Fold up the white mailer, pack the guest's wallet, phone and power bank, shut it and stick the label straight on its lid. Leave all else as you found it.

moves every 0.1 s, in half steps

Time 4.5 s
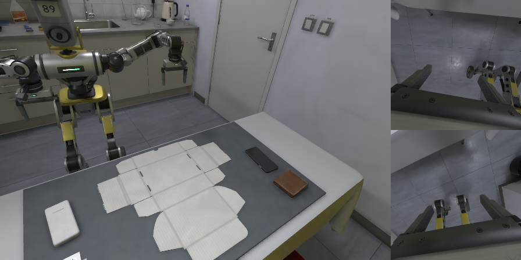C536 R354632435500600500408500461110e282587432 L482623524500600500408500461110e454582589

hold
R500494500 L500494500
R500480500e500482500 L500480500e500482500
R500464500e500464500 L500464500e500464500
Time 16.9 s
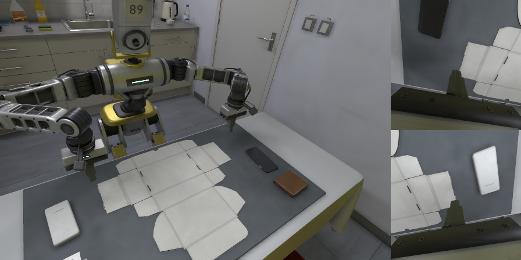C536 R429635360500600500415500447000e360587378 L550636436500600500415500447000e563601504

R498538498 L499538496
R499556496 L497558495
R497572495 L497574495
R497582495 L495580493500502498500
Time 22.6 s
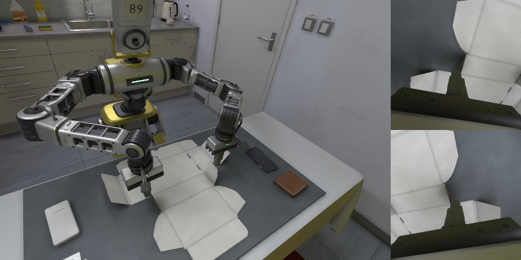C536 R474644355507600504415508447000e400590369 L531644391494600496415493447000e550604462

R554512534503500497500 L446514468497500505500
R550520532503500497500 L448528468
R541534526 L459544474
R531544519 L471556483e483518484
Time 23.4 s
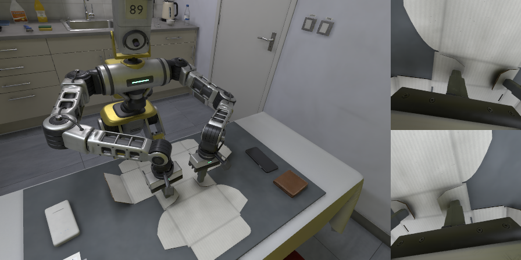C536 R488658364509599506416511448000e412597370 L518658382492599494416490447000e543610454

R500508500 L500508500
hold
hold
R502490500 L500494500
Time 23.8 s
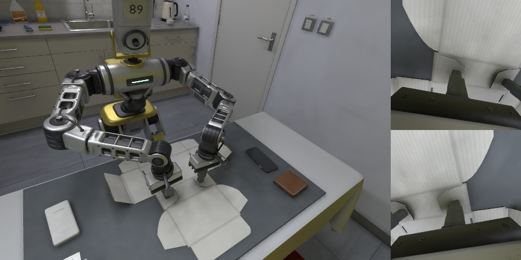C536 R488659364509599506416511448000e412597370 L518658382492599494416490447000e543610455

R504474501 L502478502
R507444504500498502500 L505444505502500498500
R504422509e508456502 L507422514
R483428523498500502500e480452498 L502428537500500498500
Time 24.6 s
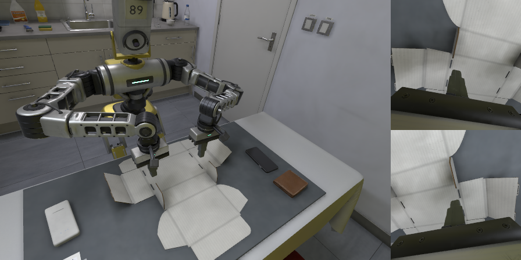C536 R473643376505600503416506447000e400587369 L517643404496600496415494447000e552605466

R403518548497500503500 L496520610
R400524544499500504500 L501524609502498498500
R401524540499500504500 L505524608503498497500
R400524537499500504500 L507524608505500497500
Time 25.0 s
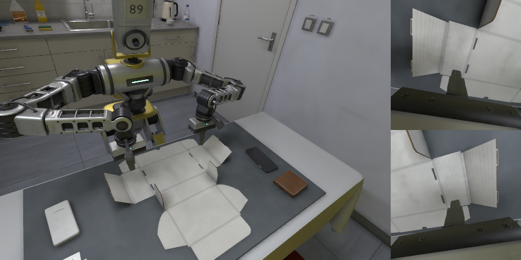C536 R451648385504600501416504446000e381589370 L518648428498600497416497446000e559608484

R402528538499498506500 L510528605505500497500
R415540532 L508540592
R435552525499500504500 L504552573502500498500
R464550517 L499550543502500498500
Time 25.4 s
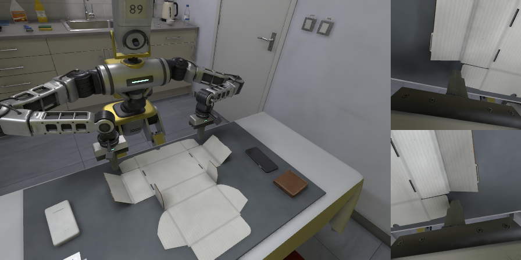C536 R434657392501600500416501446000e365593375 L519657446500600499416499446000e561609503

R489538512500500502500 L495540515502500498500
R506520510 L488522497
R514508509 L486508491
R513500507 L489502494
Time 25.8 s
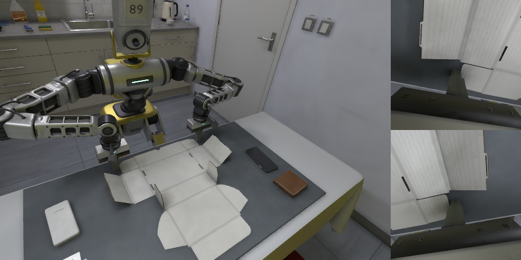C536 R436661394500600500416500446000e366595374 L517661445500600500416500446000e561612502

R507498504 L493498496
R504492501 L497492497
R505482503500500498500 L495482497500500502500
R509466506503500497500 L491466494497500503500
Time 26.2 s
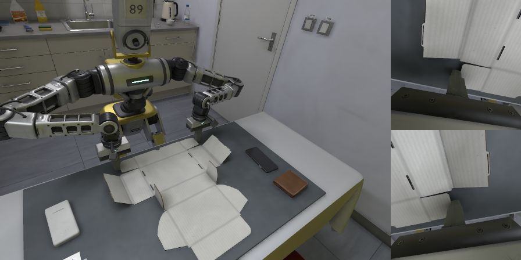C536 R436658394500600500416500446000e367595374 L516658445500600500416500446000e561612501

R516454510503500495500 L482454488497500505500e506480483
R527448516504500493500e515474495 L471450481496500507500
R538450523504498493500 L462452475494502507500
R547462529506498493500 L453462471494502509500
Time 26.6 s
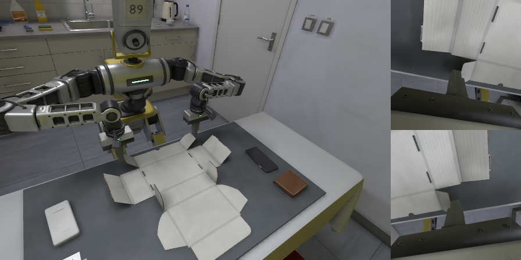C536 R442647398503600502416504446000e371590373 L511647442497600497416496446000e561608495

R550474532506500493500 L448474466496500509500
R556488535504500491500 L444488465496500507500
R556496533504500493500 L444502465497500505500
R552510532 L446514466497500503500
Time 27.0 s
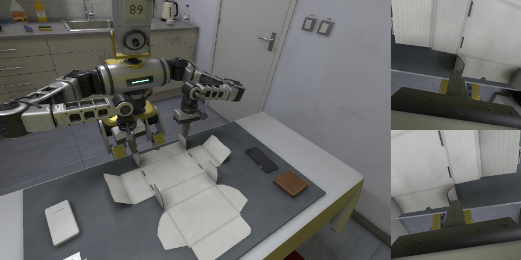C536 R453645405508600505416509446000e383588370 L499645434493600495416491446000e558609482

R548522531503500497500 L452522469497500503500
R538536525e552512497 L462536475
R527546518 L471548481
R516550510 L484550490
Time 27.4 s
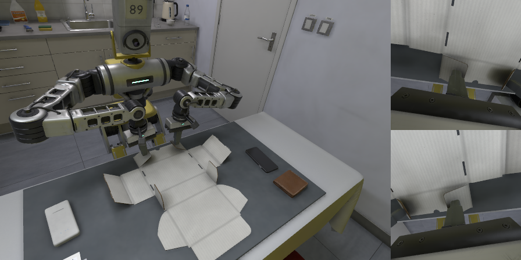C536 R461653410509599506416511446000e394591368 L491654429492599494416490446000e554614473

R507546504 L493546496
R502532502 L498530498
R500516500 L500514500
R500502500 L500502500
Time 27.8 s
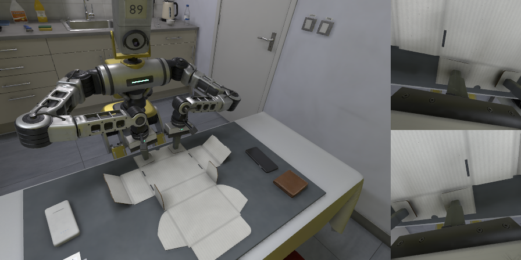C536 R461659410509599506416511446000e396595368 L491659429491599494416490446000e553617474

R500492500 L502492500
R498466500500504500500 L502466500502500498500
R498442498500510500500 L504436499503500497500
R498434498500528502500 L506420491503500497500e502436472
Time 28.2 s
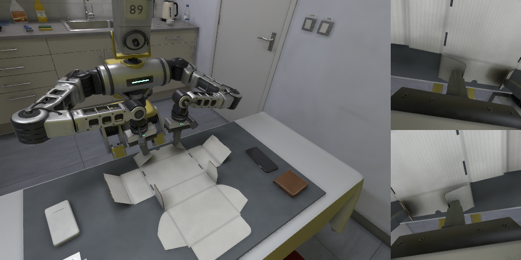C536 R461650410509599505413511452000e395592368 L491649429493600496416492446000e553614471

R497438497501550504500 L513420478503500495500e504422472
R497450497501564506500 L525448450503500495500e497444475
R495460497501570506540 L533482423503500495540e491456474
R491470494501572504540 L538512412503500495540e483476467
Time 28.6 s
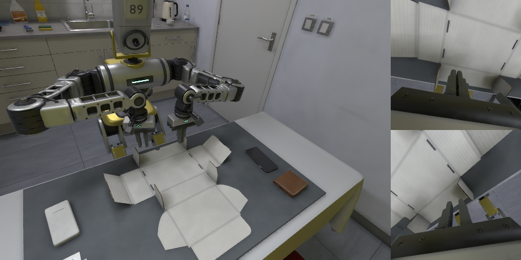C536 R460640409507600502400507498031e395584369 L497641416497600498416496446018e552600465

R482478488501574504540 L533528413503500495540e477498464
R477490485501574506540 L517556432503500495540e475518466
R475500484503572507531 L500576455501500494540e475532472
R476502487503572505500 L493576476501500496529e483532484
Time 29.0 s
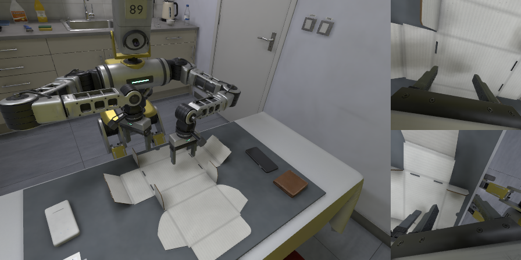C536 R455638406503600501414503551086e391581370 L500653403501600501416501446096e547603458

R478502489501572504500 L496562491
R481504492501564506500e487488503 L498546498498500498500
R485502493501552504500 L498532500
R493500496500532502500 L498522502
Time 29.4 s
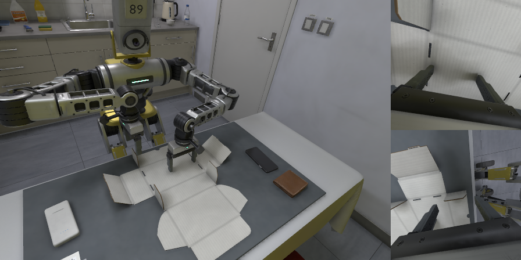C536 R451638404501600500444500583086e388580370 L500660403501600500416501446100e546606458

R504502501500488500500 L500504498
hold
R502500500 L500498498500500500500
hold
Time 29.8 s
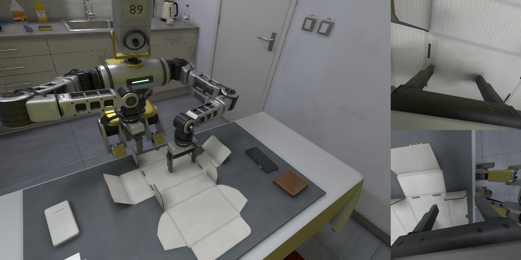C536 R452638404501600500437500578086e388580370 L500660402501600500416501446100e546607457

hold
L500502502
L500506502
L500510500
L500512500
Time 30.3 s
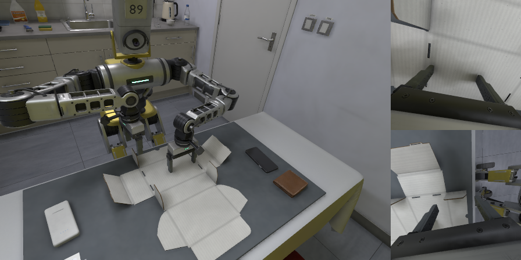C536 R452638405501600500437500578086e388580370 L500660403501600500416501446100e546607457

L500516500502498498500
hold
L502516502
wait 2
R498510498500506500500 L502518500
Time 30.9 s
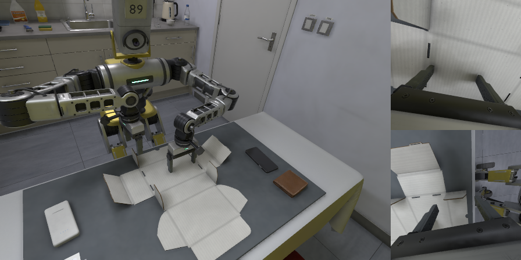C536 R452638405501600500437500578086e388580370 L500660403500600500416500446100e546607458

R499526496500510500500 L502520500
R499552496500514500500 L502524502
R499572496500514502500 L502526502
R499574496500508502500
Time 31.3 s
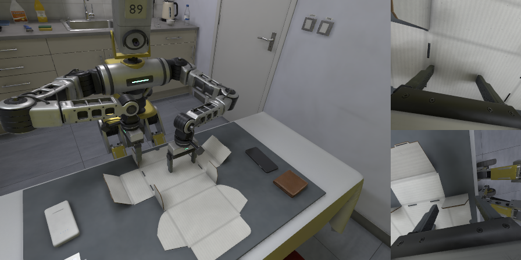C536 R451648404500600500445500583086e389585369 L500660402501600499416500446100e546607458

R503562497
R506538493e506512499
R507514487
R507494485
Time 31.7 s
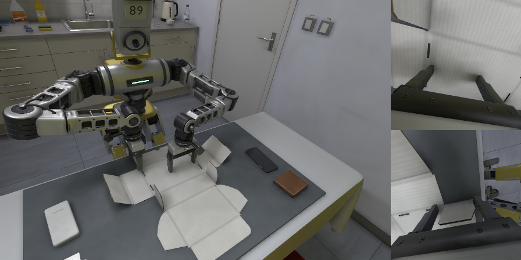C536 R452657403500600500445500584086e390589369 L500660403500600499416500446100e546608458

R509480488
R509472488
R512468482
R516466475
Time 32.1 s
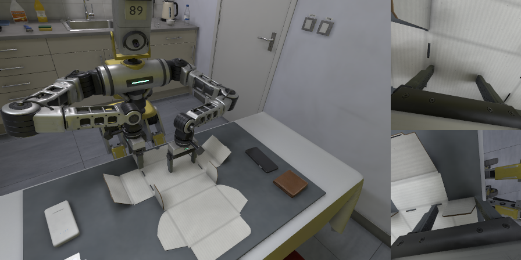C536 R453652401499600501445499584088e390587369 L500660402501600499416500446100e546608458

R519466467
R523470460
R528476455
R531484452497502497500
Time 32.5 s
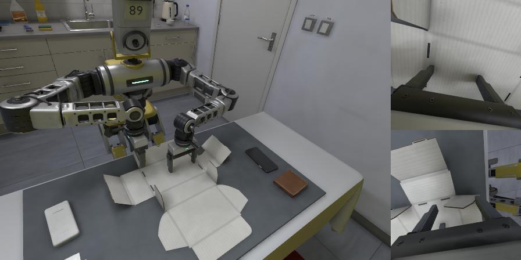C536 R457645395499600501445498584088e390584369 L500660402501600499416500446100e546608458

R532492450
R530500449
R529510451 L502526502
R526518455 L502524502
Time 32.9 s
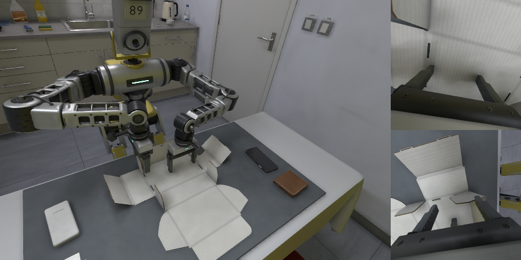C536 R463642386499600501446499584087e393584369 L500660402501600499416500446100e546608458

R523520462 L502522502
R513520476e506498499 L502512502
R505516489e504500499 L502500502
R501514496e502504498 L499492506
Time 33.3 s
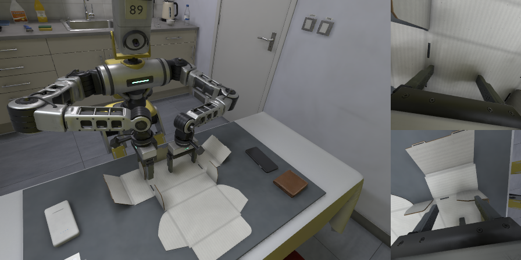C536 R467643381500600501446499584086e395584369 L500660403501600500416501446101e546607457

Re498504500 L494484511
L480482526
L468484542
L466466544
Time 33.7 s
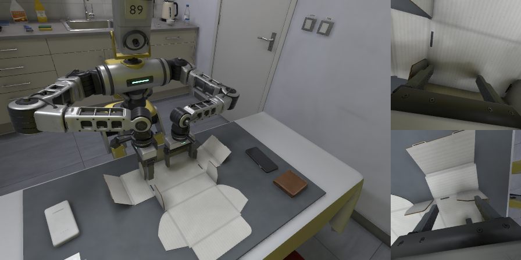C536 R467643381500600501446499584086e396584369 L495657408502600501416502446100e546606458

L468442536500500500510
L471424520
L472422506e488444479
L465452502e485442476
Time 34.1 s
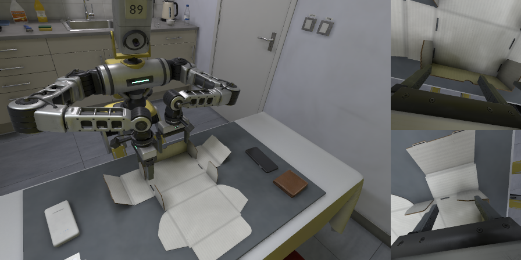C536 R467643381500600501446499584086e396584369 L489642413502600500416502445110e545598455

L460490504e482470478
L473516502
L490524500
R498506500 L498526502
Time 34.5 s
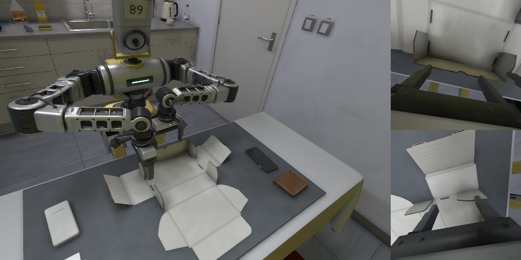C536 R467643381500600501446499584086e396584369 L483642414502600501416502445110e543595452

R500498498 L500522500
R506480489 L500524500
R516464475
R532472450 L502524500504500499500
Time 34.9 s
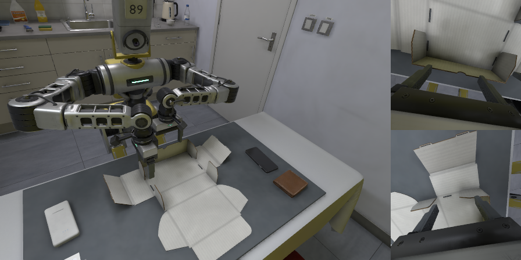C536 R468639378500600500446500584086e396582369 L483643414501600499416500445109e543596453

R545490426
R551500419
R547504426
R534506446
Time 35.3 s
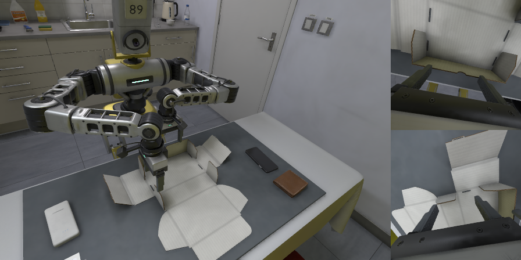C536 R478638363500600500446500584086e406583370 L483643414500600500416500446109e543596453

R521504468
R510504484
hold
R500502498
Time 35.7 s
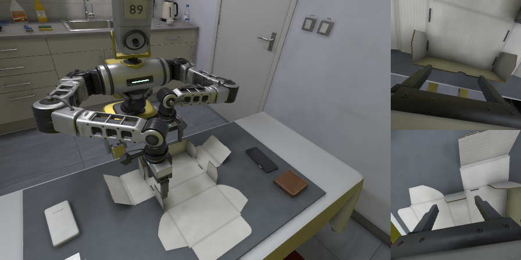C536 R481638358500600500446500584086e410584371 L483643414500600499416500446109e543596453

hold
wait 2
R503502497
hold
hold
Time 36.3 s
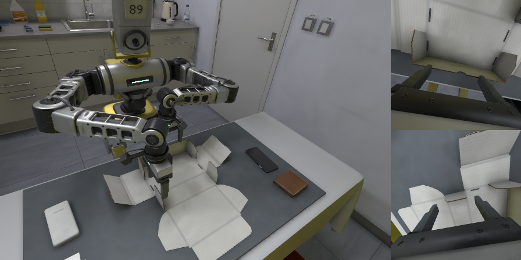C536 R481638358500600500446501584086e410584371 L483643414500600499416500446109e543596453

R500504498
hold
hold
R501512496
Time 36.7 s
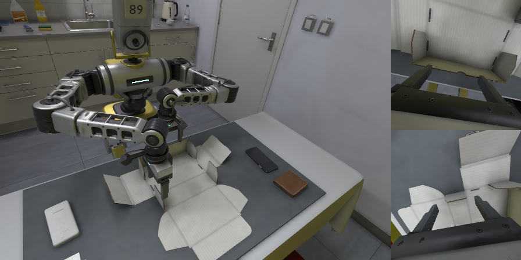C536 R481639358500600500446501584086e410584371 L483643414500600499416500446109e543596453

R503526497500498500500
R503552497
R503570497
R500574498
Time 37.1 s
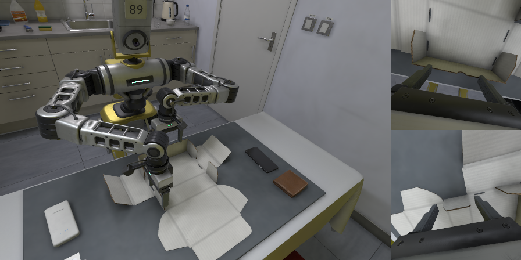C536 R481650358500600499445500584086e410589370 L483643414500600499416500446109e543596453

R498564500
R495540505e496508499
R494516509e494496499
R494496509e490498498
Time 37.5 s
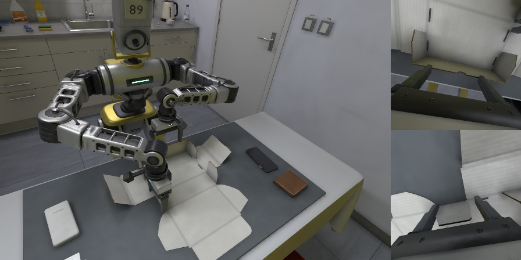C536 R480657359500600499445501584086e410592370 L483643414500600499416500446109e543596453

R494486507e492494498
R494476511
R490470516 L500524500
R485468521
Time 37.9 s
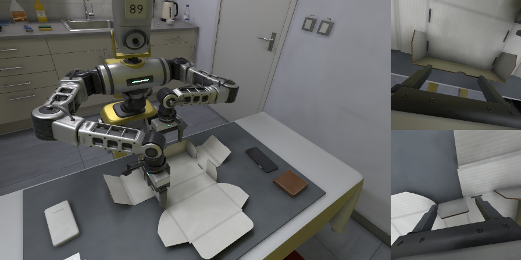C536 R479651361501600498446502584088e407589370 L483643414500600500416500446109e543596453

R481470529503498503500
R476474536
R473482541
R470488545
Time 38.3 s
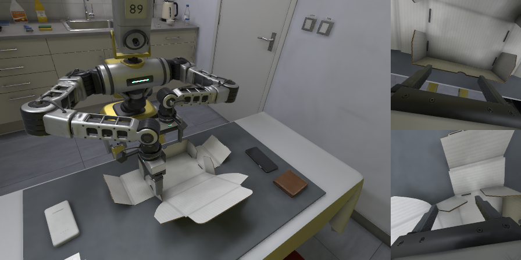C536 R475644367502600497445504584088e403585369 L483643414500600499416500446109e543596453

R469496546
R469504546
R469512546
R470520543
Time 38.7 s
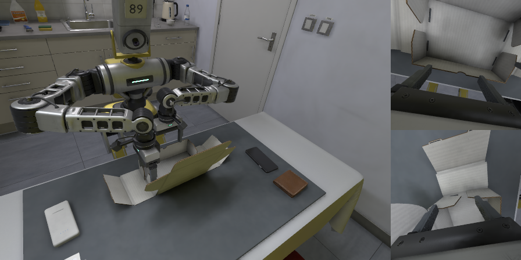C536 R469642376502600497445504584087e397584369 L483643414501600499416500446109e543596453

R476524536507500506494
R485528519
R494528507505500503489
R495530503
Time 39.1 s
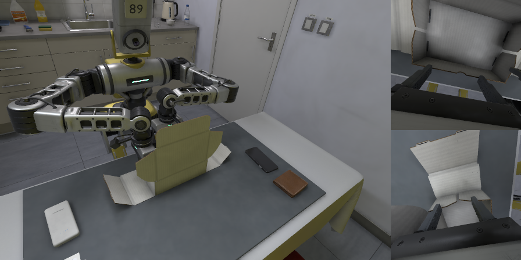C536 R467644379502600498445502584070e395584369 L483643414501600499416500445109e543596453

R498528498
hold
hold
R501504496500500500500
hold
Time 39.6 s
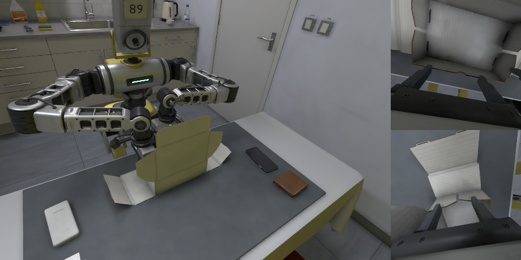C536 R467643379502600499445502584070e395584369 L483642414501600499416500446109e543596453

hold
hold
R500502498500500500500
hold
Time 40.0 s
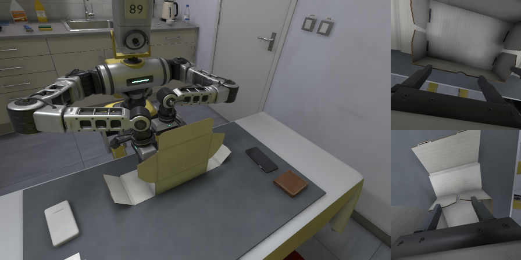C536 R467643379502600498445503584070e395584369 L483642414501600499416500446109e543596453

hold
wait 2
R500502498500500500500
hold
hold
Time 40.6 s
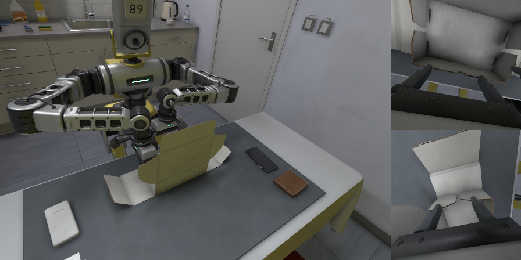C536 R467643379503600497445504584070e395584369 L483643414501600499416500446109e543596453

hold
R498518500503500503504 L502514500
R498530502505500505500 L504500501502500498460
R496532501 L524482503502500498460
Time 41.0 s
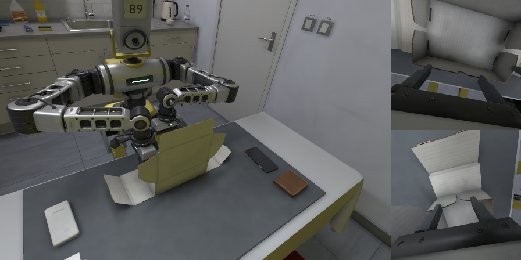C536 R467643379502600498445503584068e395584369 L483642415501600500416501446096e543596453

R498532500505500505500 L546466506502500498460
L574472510498500502460
R498534498 L593488514495500503460
L601500516490500506460
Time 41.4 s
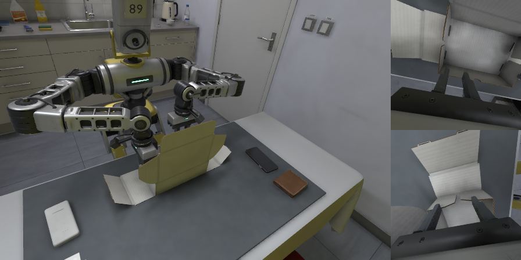C536 R467643379502600498445503584072e395584369 L500637418499600497416498445022e552594464

L601502514488498508468
L603502517486498507500
L600502518486498507500
L597506525484498509500
